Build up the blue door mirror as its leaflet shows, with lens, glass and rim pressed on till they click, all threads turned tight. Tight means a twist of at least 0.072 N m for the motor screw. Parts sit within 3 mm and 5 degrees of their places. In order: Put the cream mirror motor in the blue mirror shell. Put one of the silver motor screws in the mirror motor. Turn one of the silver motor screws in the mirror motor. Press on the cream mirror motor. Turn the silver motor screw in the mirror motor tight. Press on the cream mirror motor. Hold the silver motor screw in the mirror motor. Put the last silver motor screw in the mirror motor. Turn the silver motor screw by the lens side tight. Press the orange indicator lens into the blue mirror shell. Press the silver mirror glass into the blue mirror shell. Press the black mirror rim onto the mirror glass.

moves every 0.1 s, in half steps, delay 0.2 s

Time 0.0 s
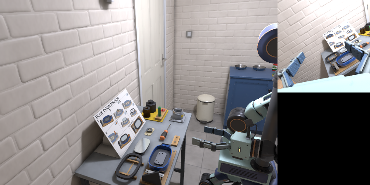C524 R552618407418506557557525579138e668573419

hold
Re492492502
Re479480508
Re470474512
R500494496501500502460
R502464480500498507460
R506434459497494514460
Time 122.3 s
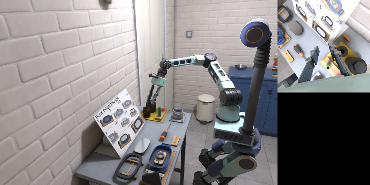C524 R512655569460585467437500577037e627600607

R431506547500460504500
R427510542502476503500
R425508539502486503500
R429522534501492502500
R438542529503498501500
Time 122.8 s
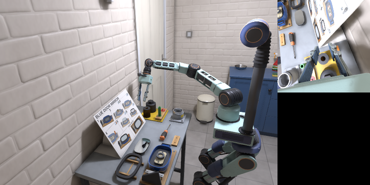C524 R497657582476584451411501546037e596616602

R445556525
R464578515
R482596504
R494584501
R496560498
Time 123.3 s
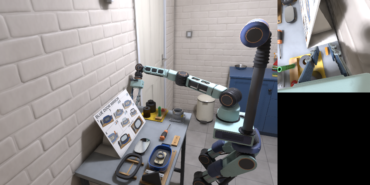C524 R482669590479583449408501540037e574625587

R498530497
hold
hold
hold
hold
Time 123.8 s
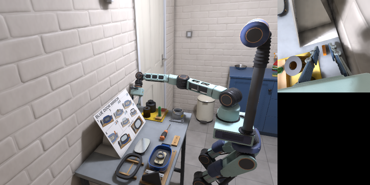C524 R480686589478584450409500541037e577632591

hold
R503516498500504500497
R506530494500506500491
R504532495500506500500
R499524494
R500514496500502500500
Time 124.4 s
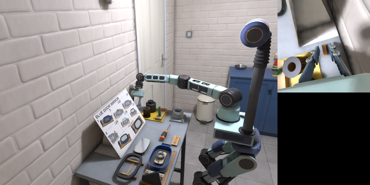C524 R481689589477584451410500543028e580633594

hold
hold
hold
R500500500500500500472
hold
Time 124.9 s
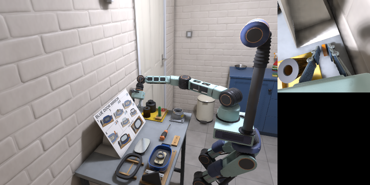C524 R481693588476584452411500545028e582635595

hold
hold
hold
hold
R500496500
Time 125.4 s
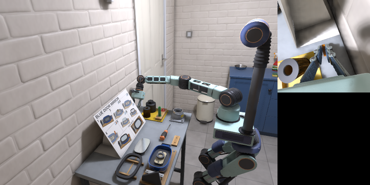C524 R481693588476584452411500545013e582635595

R499474503
R500444504
R502414508
R505392509
R521388499
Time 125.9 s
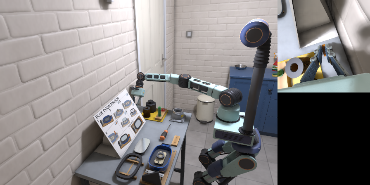C524 R481684589476584452411500545012e581632595

R541396487
R563424476
R577454462498502501500
R583476449497510499500
R583488437498520497500
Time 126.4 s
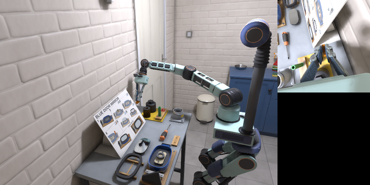C524 R491659586475584453411499546012e590617599

R566498420499532494500
R543502403500544493500
R519508390502554492500
R500512382504560491500
R489514380505562492500
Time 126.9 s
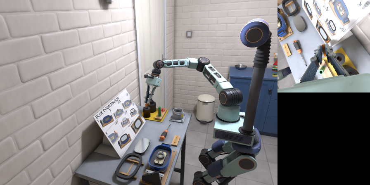C524 R508656564465586463429501570012e617605607

R488514378507562496500
R497514377506560499500
R513514379504556500500
R529514383504554502500
R543514387503552505500
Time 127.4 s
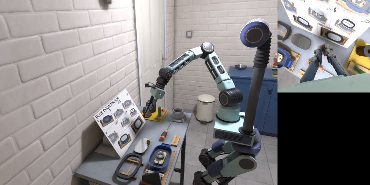C524 R506660531455589492478498598012e612572580

R556512388501548506500
R561512390498544508500
R560516391498540508500
R556520393497534507500e453512442
R544530407496524505500
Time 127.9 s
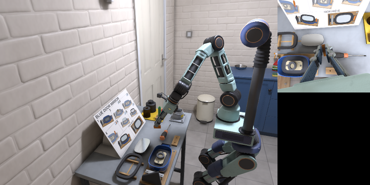C524 R520664500451586515523497597012e609555540

R531540429498516504500
R518546456498510501500
R507542481497504499500
R502530496
R500512500
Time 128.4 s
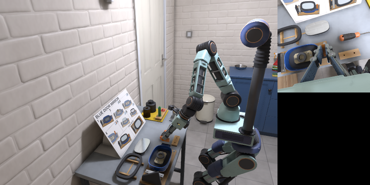C524 R529672481450584523540499592012e595560527

R500502500500500500500
hold
hold
R500502500
R499506498501500502500
R498510497
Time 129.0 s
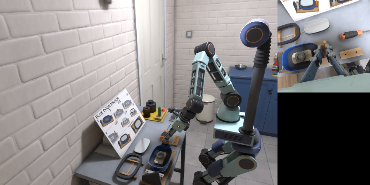C524 R529676480451584522540500592012e592562527

R501512497
R502512499
R500510500
R500510500
R500510500
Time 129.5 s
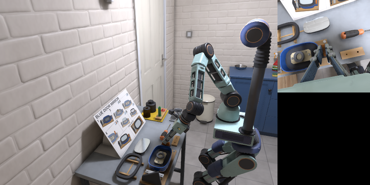C524 R529679480450584522540500592012e590563526

R500510500
R500514500
R500518500
R500522500
R500524500
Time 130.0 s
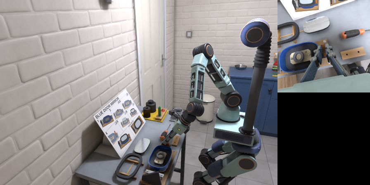C524 R529680480449583523540500591012e589564525

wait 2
R500516500499500498500
R500510500500500500500
R500502500
R500498500
R500496500
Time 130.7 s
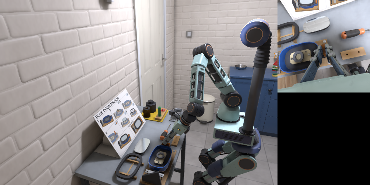C524 R529680480449583523540500591012e589564525

hold
hold
R500500500
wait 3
R500500500500500500510
R500500500500500500509
hold
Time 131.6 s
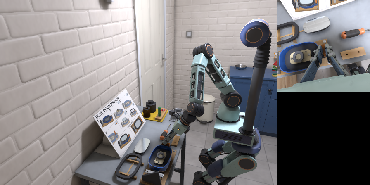C524 R529680480449583523540500591013e590564525

hold
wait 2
R497474502
R489452505500496500540
R462458514501476502540
R433478525501456502540
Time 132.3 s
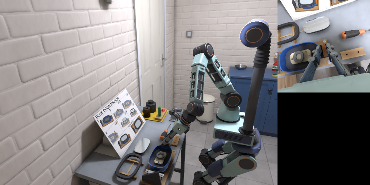C524 R529680480449583523540500592022e591563525

R430492527498444501540
R440496521499438503540
R450498514499436503540e508506563
R455500514499438503536e495518576
R456500516498438504500e480536594
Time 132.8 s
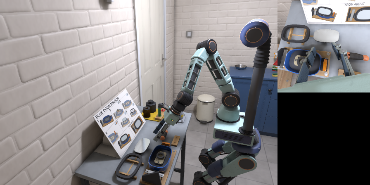C524 R514672485443582501501500600068e598559537

R456500513498438504500e464566625
R456500513498440504500e454602646
R457502515498440504500e450632641
R457510515498440504500
R459524513498440504500
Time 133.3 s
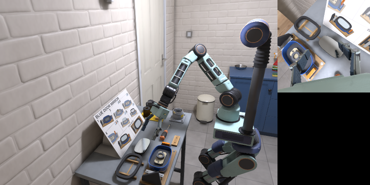C524 R502672489451581469446500584104e591574566

R473542510499446503500
R488554503499456503500
R497552499499470503500
R500542500498486501500
R502524499500496500500
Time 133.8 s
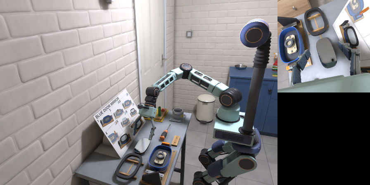C524 R493680492472580447412500547104e578612587

hold
hold
R500518500501500502497
R501534502
R502534499500500500488
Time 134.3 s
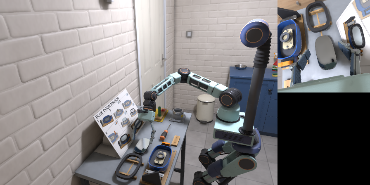C524 R494686492476580445409500541104e577618587

R502524499
R500514500
hold
hold
hold
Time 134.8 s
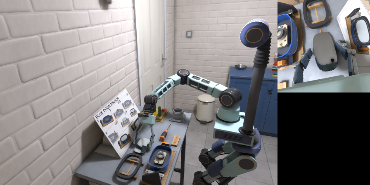C524 R494693492475580445409500541092e576621587

R500500500500500500468
hold
hold
hold
hold
hold
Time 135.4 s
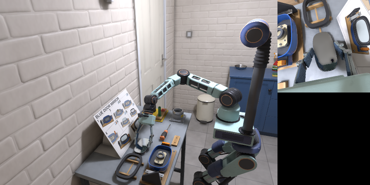C524 R494693492475580445409500541077e576621587

hold
hold
R500488500
R500468500
R501442497
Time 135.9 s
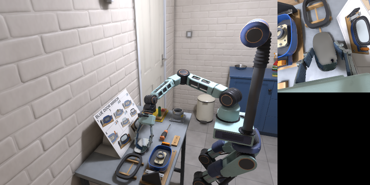C524 R494693492475580445409500541077e576621587

R506420494
R518418475
R537440446
R552466424
R559486412
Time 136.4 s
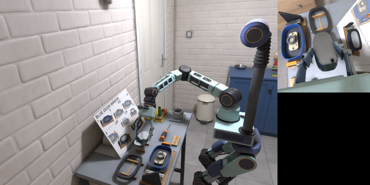C524 R495677490475580445409499541077e578612586

R560498414
R559500417
R551502426
R544504438501498497500
R531508455
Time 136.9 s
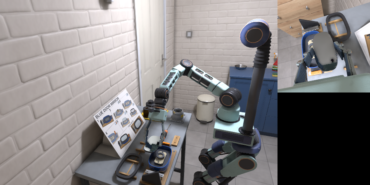C524 R510672467475580445409499541077e576599577

R518514475
R508516490
hold
hold
hold
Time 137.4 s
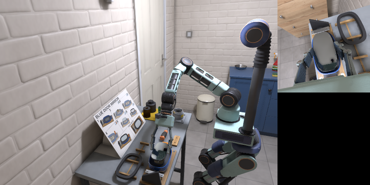C524 R518675457476580446408500540077e574594569

R500510500
R503522501498502501500
R503522501
R500514500
R500512500
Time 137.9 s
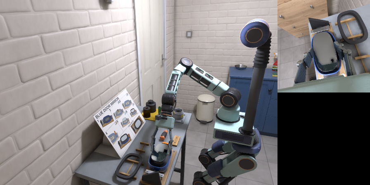C524 R518677457476580445408500540077e574594569

R500510500
R500508500
R500510500
R500514500
R500516500
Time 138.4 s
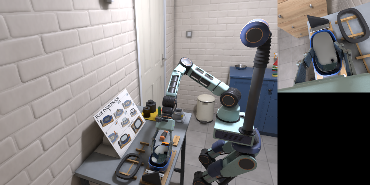C524 R518681457475580445409499541077e573595568

R500520500
R500524500
hold
hold
R500516500502500499500
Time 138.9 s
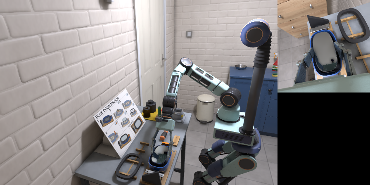C524 R518681457475579445409499541077e573595568

R500510500500500500500
R500504500
R500498500
R500496500
hold
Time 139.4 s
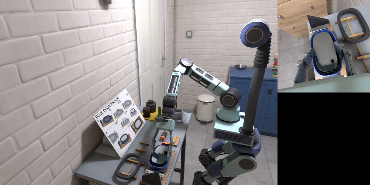C524 R518681457475579444409499541077e573595569

hold
R500496500500500500513
hold
hold
hold
hold
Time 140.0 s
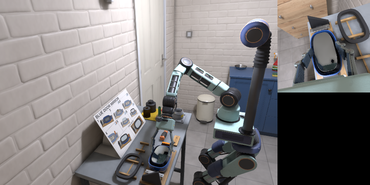C524 R518680457475579444409499541090e574594569

hold
R497478499500500500540
R485456498500500500540
R445460494500500500540
R404478489500500500538
R384492487498500501500
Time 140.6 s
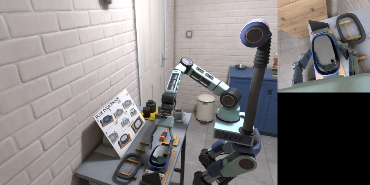C524 R515674456474579444409499541101e574594569

R379498487497500502500
R379506487
R389518488
R425542492
R460560496498502504500
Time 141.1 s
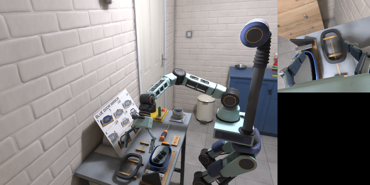C524 R484674453476579443408501540133e561610560

R483556499
R496540500
R500520500
hold
hold
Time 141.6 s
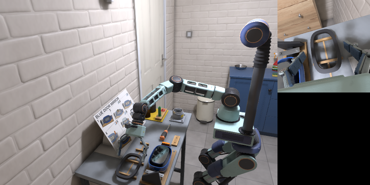C524 R476686452474578442409500540133e556621554

hold
R498518492500500500497
R496536486502500499493
R493538485
R493526488
R496514493500500500500
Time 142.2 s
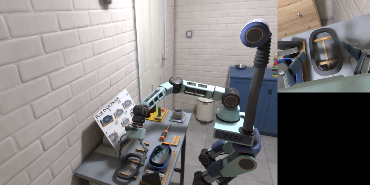C524 R476689451474578443409500541132e555623553

hold
hold
R502500499
hold
hold
